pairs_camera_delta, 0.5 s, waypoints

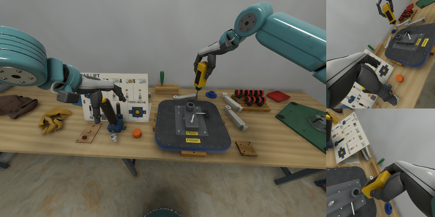R 176 -157 489, 1 71 70, -52 -60 61, 35, tips 19 20 125, 23 71 125, 6 70 125. L -179 0 375, 0 73 69, -42 63 -66, 96, tips 15 12 123, 21 -106 124, 4 -106 125. Base. Camera 1337, 0 -72 -69

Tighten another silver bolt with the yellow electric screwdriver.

R: position x=-56 y=+53 z=-52 rotation rx=-0.4 ry=+3.1 rz=+3.4 grip=-15 thumb thumb_x=+3 thumb_y=+42 thumb_z=-17 index index_x=-2 index_y=-24 index_z=-7 middle middle_x=-1 middle_y=-20 middle_z=-9 | L: position x=+0 y=+0 z=+0 | base forward=+0 left=+0 turn_left=+0.0
